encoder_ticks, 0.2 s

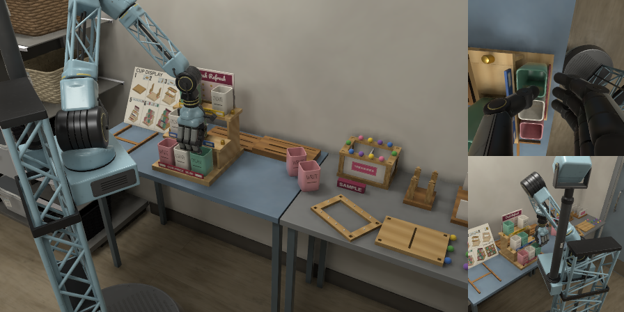R joints -66 39 -61 137 61 39 106, 483 104 174, 1 -1 -100, -86 -52 -1, 24, tips 0 -25 175, 30 23 178, 0 23 178, -30 23 178. Torso joints 599. Base. Camera -137 -1249 1020, 43 74 -52, 85 -52 -3
1297,2490,1352,3606,2740,2486,3253,24,0,-25,175,30,23,178,0,23,178,-30,23,178,599,0,0,2048

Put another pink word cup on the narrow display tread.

1324,2478,1315,3565,2667,2531,3237,25,0,-26,176,30,23,178,0,23,178,-30,23,178,598,0,0,2048
